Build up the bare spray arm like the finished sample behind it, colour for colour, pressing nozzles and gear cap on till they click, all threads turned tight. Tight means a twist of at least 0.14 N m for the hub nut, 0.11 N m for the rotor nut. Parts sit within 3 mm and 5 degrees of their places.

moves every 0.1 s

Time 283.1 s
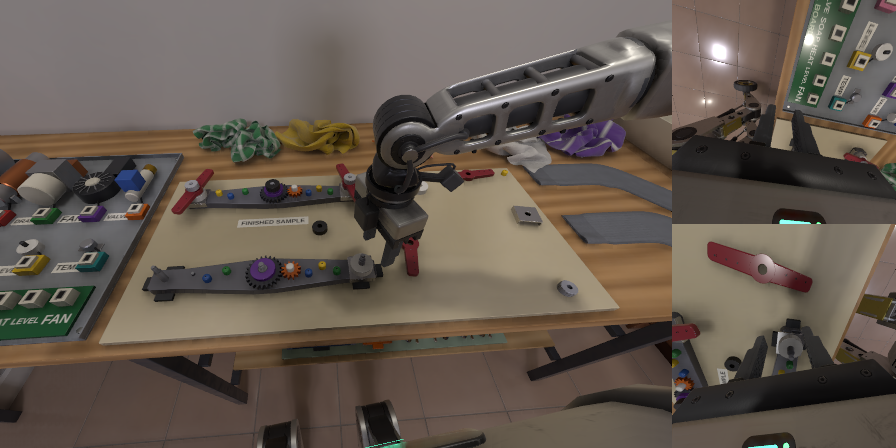C549 R519592313500600500545500411050e588517307 L384567276500600500493500600024e372530207 E490549

R512499507500481500500
R512499507500480500500
R512500507500480499500
R512500507500480499500
R512500507500481500500e510499494
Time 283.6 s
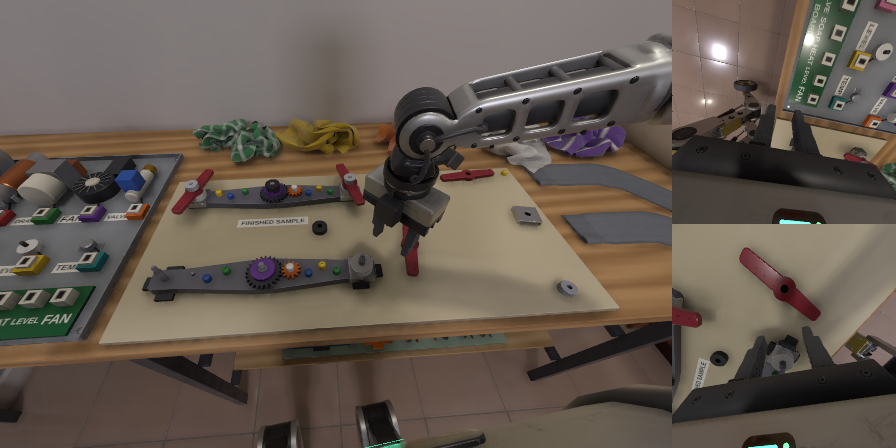C549 R525592317500600500574500433050e594518304 L384567276500600500493500600024e372530207 E490549

R512500507500481500500e510499494
R511500507500480500500e508501495
R511501507500480500500e507501495
R512501507500480500500
R512501507500481500500
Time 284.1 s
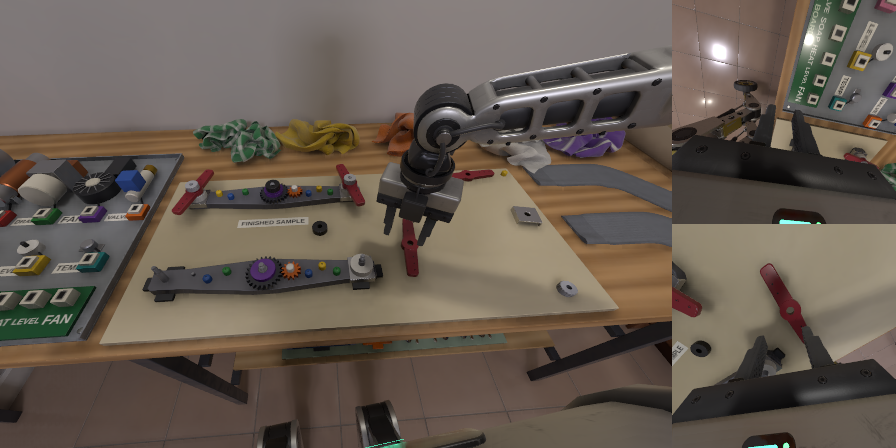C549 R532592321500600500593500463050e598518301 L384567276500600500493500600024e372530207 E490549

R512502506500481500500
R511503506500482500500
R509504505500486500500
R506505504500492500500
R503505502
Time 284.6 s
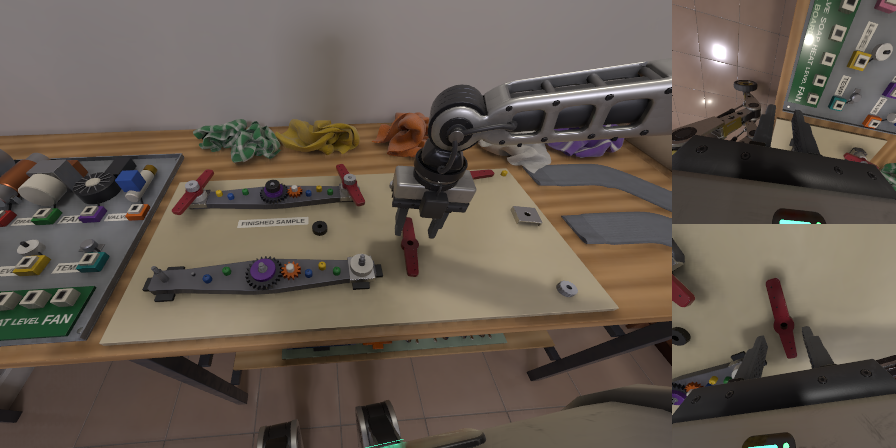C549 R537594324500600500599500490050e602520299 L384567276500600500493500600024e372530207 E490549

hold
hold
hold
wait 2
R500505500
R499512501
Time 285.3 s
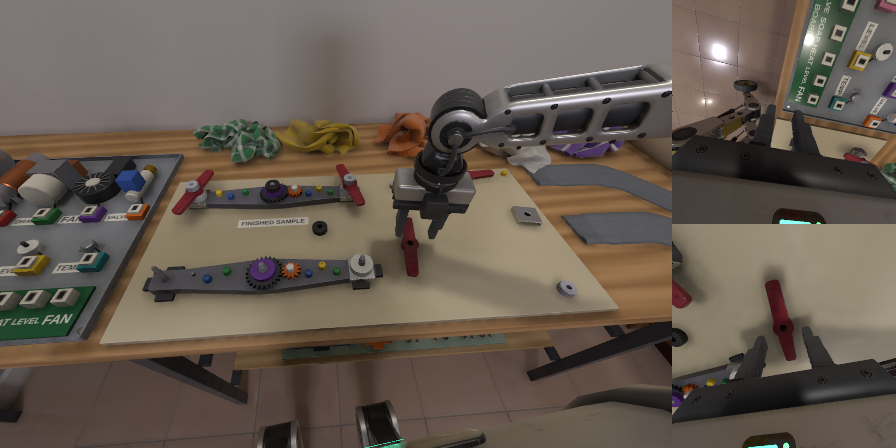C549 R537595324500600500600500490050e602521299 L384567276500600500493500600024e372530207 E490549

R499518501
R500520500
R500516500
R500510500
R500505500
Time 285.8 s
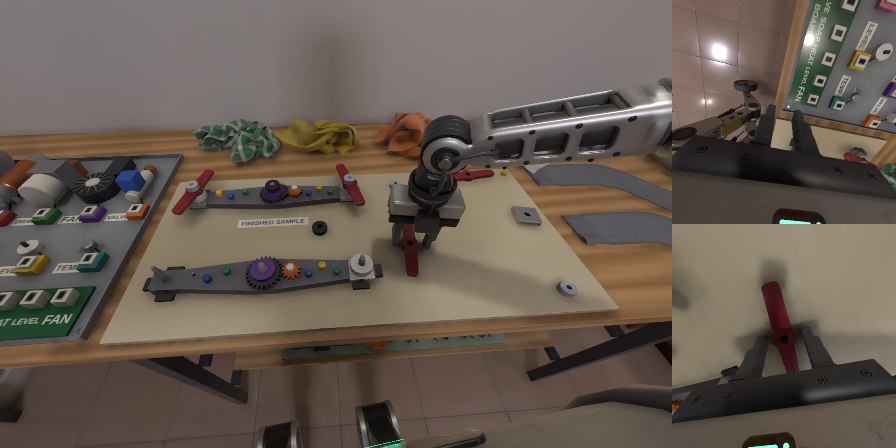C549 R537604324500600500599500490050e600524300 L384567276500600500493500600024e372530207 E490549

hold
hold
R500500500500500500460
R500500500500500500460
R500500500500500500467
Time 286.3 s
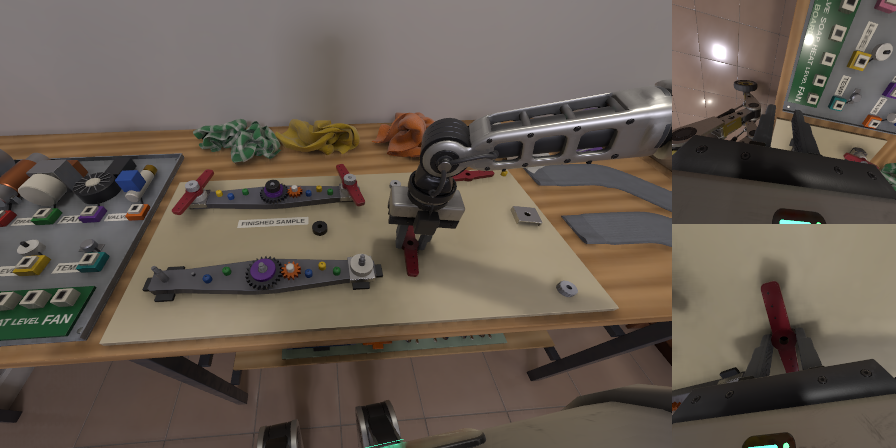C549 R537604324500600500599500490033e600525300 L384567276500600500493500600024e372530207 E490549

hold
R500499500
R500494500
R499486500500499500500
R496474498500494500500e500485498
R491465494500489500500
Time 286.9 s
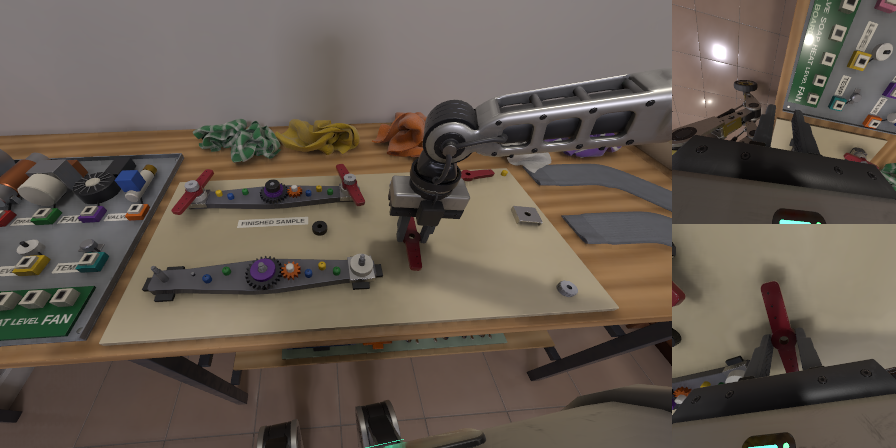C549 R536596323500600500600500496033e601521300 L384567276500600500493500600024e372529207 E490549

R479465487500484500500
R467471481500482500500
R461483477500483500500
R461494477500485500500
R467501479500487500500
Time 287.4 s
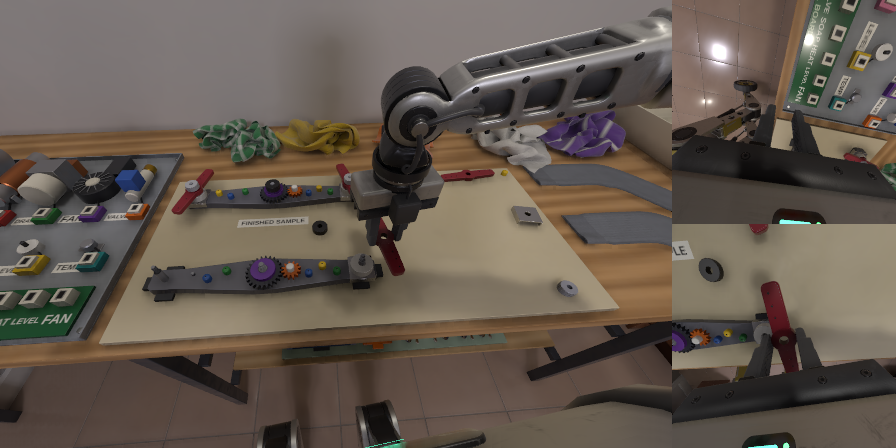C549 R518586313500600500597500525033e590515306 L384567276500600500493500600024e372530207 E490549

R473502484500490500500e474496512
R482503490500494500500
R490503495
R497503498
R499501499500500501500
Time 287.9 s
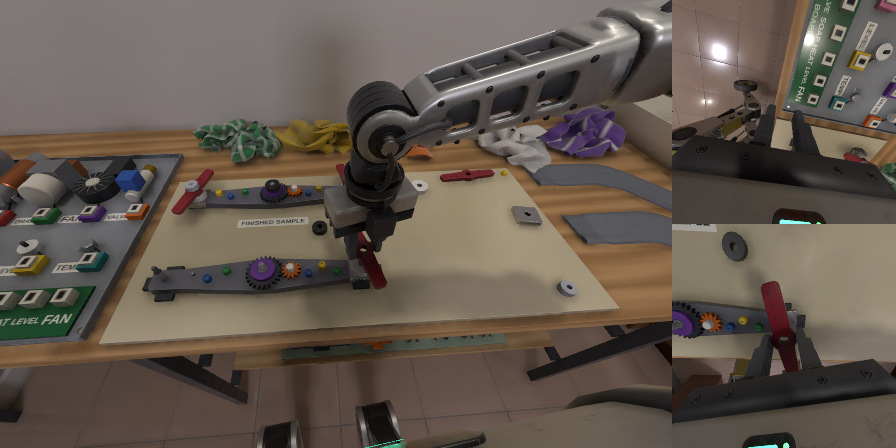C549 R512587309500600500595500532033e581514310 L384567276500600500493500600024e372530207 E490549

hold
hold
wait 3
R500502500
R500504501
R500506501
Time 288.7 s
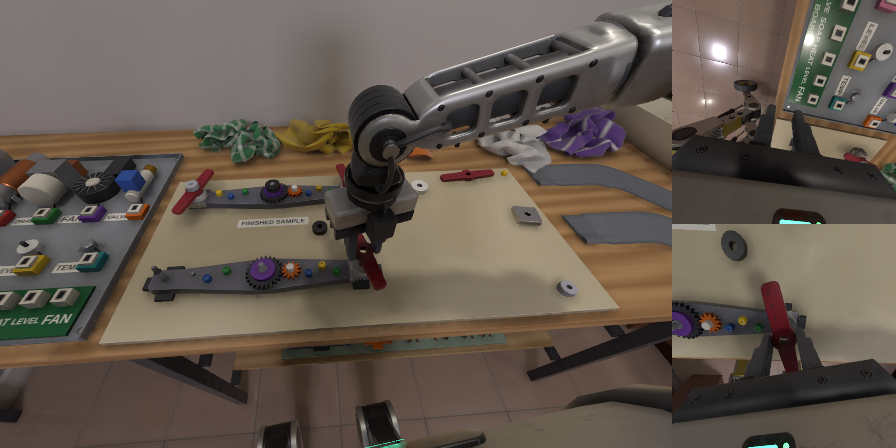C549 R512588309500600500595500532033e581515310 L384567276500600500493500600024e372530207 E490549

R500507500
R500509500
R500511500
R500512500
R500511500
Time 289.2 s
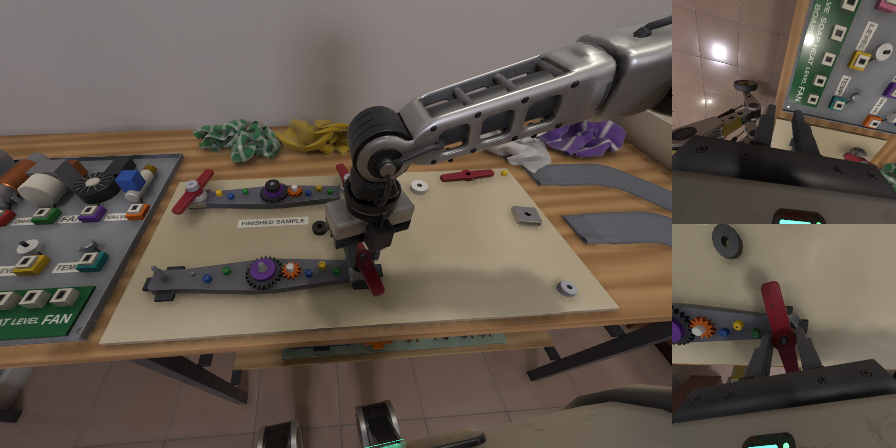C549 R512594309500600500595500532033e581518310 L384567276500600500493500600024e372530207 E490549

R500508500
R500505500
hold
hold
R500501500500499500511
hold
